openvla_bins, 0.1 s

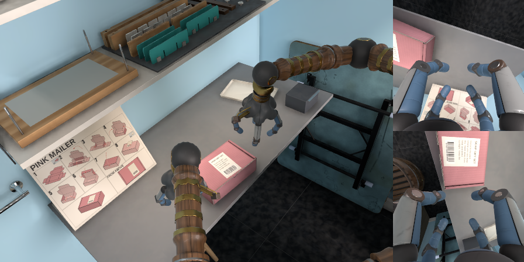R 226 0 1237, 3 64 76, 13 -76 64, 90, tips 0 -55 179, 55 0 179, 0 55 179, -55 0 179. L -52 226 1080, -8 56 83, 32 80 -51, 68, tips 0 43 179, 44 0 179, 0 -44 179, -44 0 179. Base. Camera 1940, -13 -73 -67

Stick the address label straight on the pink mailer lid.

140 120 127 131 127 130 118 128 128 128 128 128 128 128 128 128 128 128 128 128 128 128 128 128 128 88 128 128 128 128 128 128 128 128 128 128 128 128 128 128 128
